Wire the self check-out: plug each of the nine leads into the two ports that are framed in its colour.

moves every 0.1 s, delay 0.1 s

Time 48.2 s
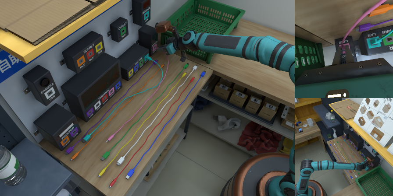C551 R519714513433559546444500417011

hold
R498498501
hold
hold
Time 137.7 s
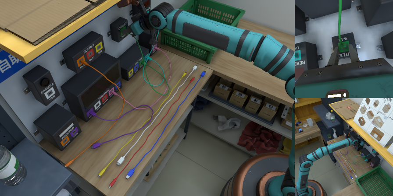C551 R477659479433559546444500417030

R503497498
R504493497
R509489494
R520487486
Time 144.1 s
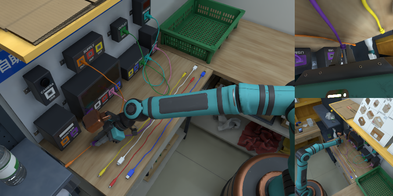C551 R448716366425562477529500404016

R499473503502526499500
R499476502501523500500
R499478500501521501500
R499480499501520501500
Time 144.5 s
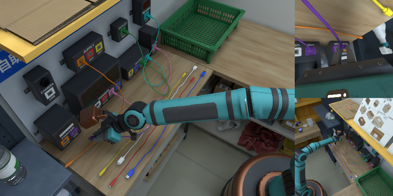C551 R447708367423564499502501400016

R498482497501519502500
R497483495500519502500
R494486493500520502500
R490490492500523503500
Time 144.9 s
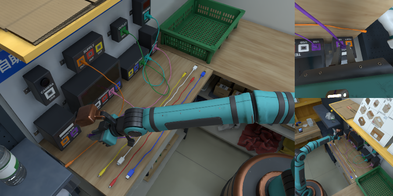C551 R447704366424563515482502402016

R485496497500527503500
R480501504501530504500
R477503512501527505500
R476506516501520504500
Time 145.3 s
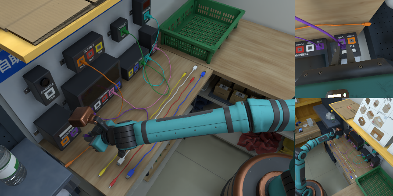C551 R442703365429561535456501410016

R480506515501512503500
R485505512
hold
R497500504
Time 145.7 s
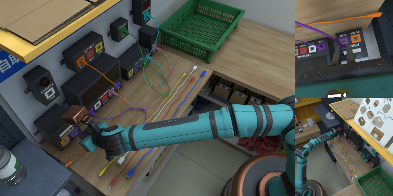C551 R435705369433559546444500417016

hold
hold
hold
R497508503
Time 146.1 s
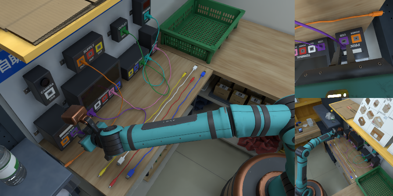C551 R435706370433559546444500417016

R493516505
R491522507
R491521507
R492514507
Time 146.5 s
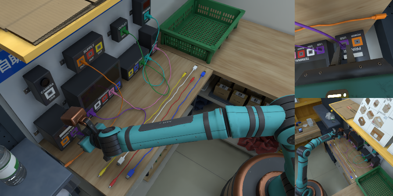C551 R433710371433559546444500417016

R493508506
R493502506
R494499505
R495498505
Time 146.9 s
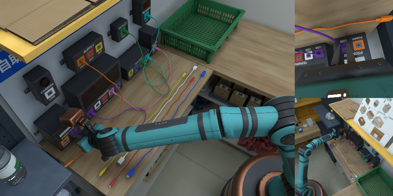C551 R430714372433559546444500417016

R496498504
R497499504
R497498504
R497498503500500501500
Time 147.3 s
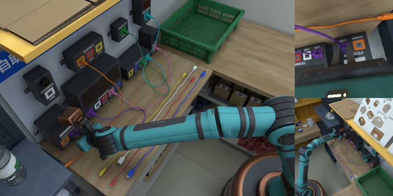C551 R429714374434559546444500417016

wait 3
R497498503
R496498504
R494499505
R493499506
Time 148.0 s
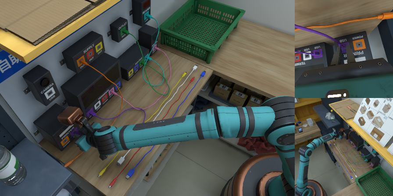C551 R429714374434560546443500418016

R493499506
R492499506
R491499507
hold
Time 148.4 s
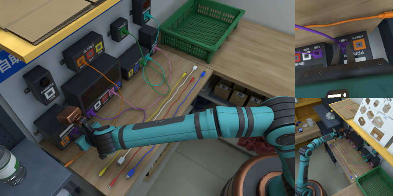C551 R428714374434560545443500418016

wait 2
R498498502
R500498500
R501498500
R501498500500500501514
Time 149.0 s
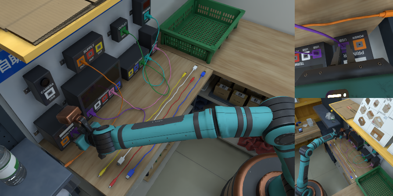C551 R427714375434559546443500418016

hold
hold
hold
R503496499
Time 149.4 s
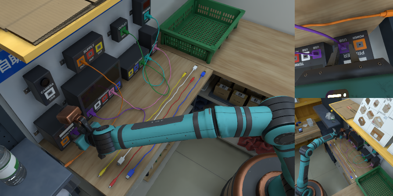C551 R427714375433559546443500418030

R505493498
R509488495500499500500
R519484488500497500500
R529482480500494499500
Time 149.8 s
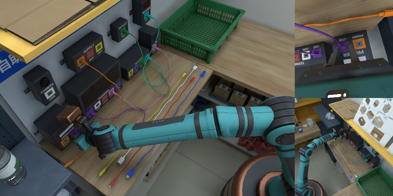C551 R428713374433559546444500417030

R541480470499485497500
R548478463498477496504
R548477460498472496500
R543477460498471497500
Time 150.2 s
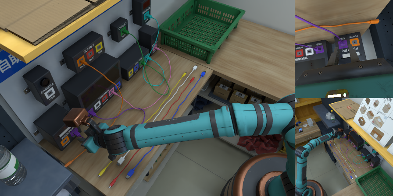C551 R436708368431560540451501413030

R527478461498472498500
R510479463498474500500
R488483469499475501500
R471488477499476503500
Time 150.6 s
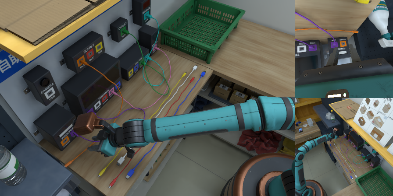C551 R448702356425563517478500402034

R458494484499477503500
R451499489499476504500
R447508491499474504500
R446517492499472504500
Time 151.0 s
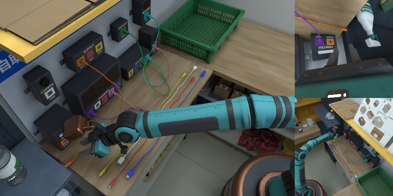C551 R438699348422562495506500400034

R456526494499476504500
R469531496
R485527498500492502500
R495520500
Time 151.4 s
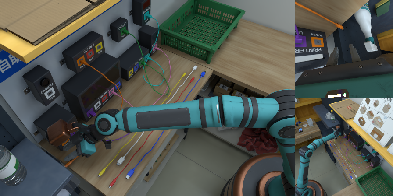C551 R423706346424559475531500405034

hold
hold
R501501500
hold
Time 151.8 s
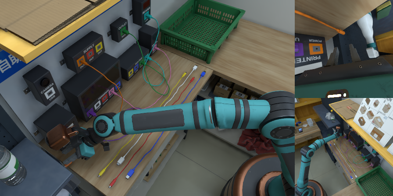C551 R421711346424559473533500406034

R501499500
hold
R501499501
R501509501500499500500
R502522500
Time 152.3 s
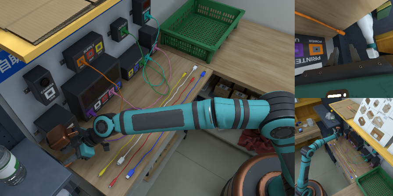C551 R421712346424559473533500406034

R502530500
R502531500
R501523500
R501516500
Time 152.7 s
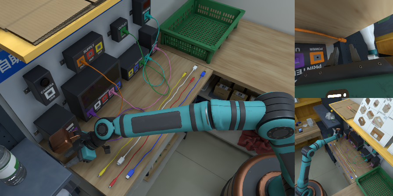C551 R422719346424559472534500406034

R501509500
R501504500500500500466
hold
hold
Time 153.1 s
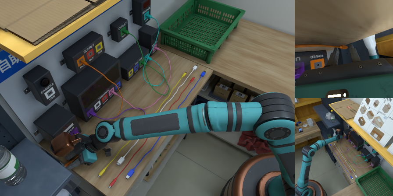C551 R422724345424559472534500406024

hold
hold
hold
hold
R502483501
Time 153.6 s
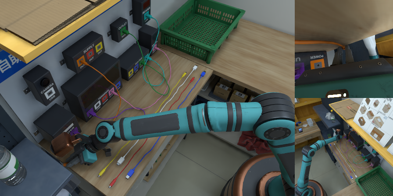C551 R422724345424559472534500406011

R504466500
R514445496
R526435491500501500500
R537442488500507499500
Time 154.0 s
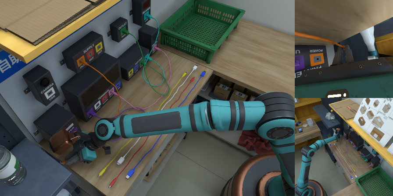C551 R422717345424559472534500406011

R542454488500514498500
R543471489500520497500
R540481490500522496500
R537487491501521497500
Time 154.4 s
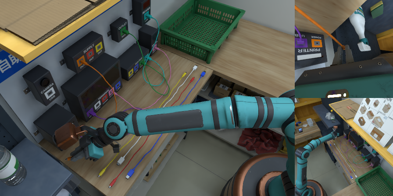C551 R434702342423560480524499403011

R535490492501520497500
R534492494501519498500
R531493498501520499500
R516498509501522499500
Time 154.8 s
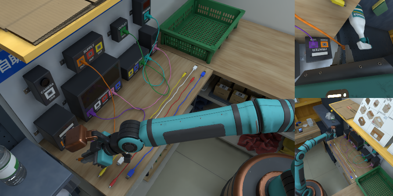C551 R444699339422563498503500400011

R499503519501525500500
R481508528501528501500
R469510534501531503500
R462510537502533505500
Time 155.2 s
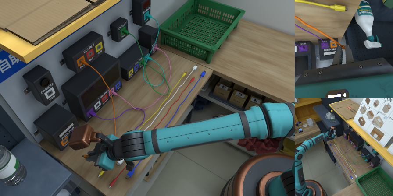C551 R447700342425564517479500402011

R458509538502532506500
R460509534502524505500
R464508529502515504500
R474506521
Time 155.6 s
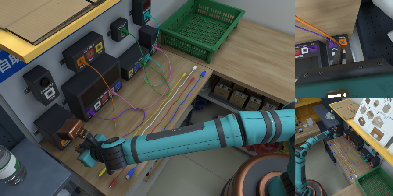C551 R435703353432560541449500414011

R483503514
hold
hold
hold
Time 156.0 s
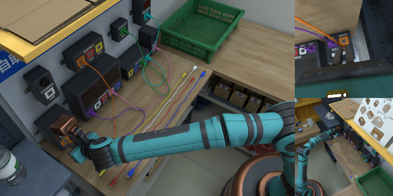C551 R428705359433559546444500417011

R501499501
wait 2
R497509503
R494518506
R492524507
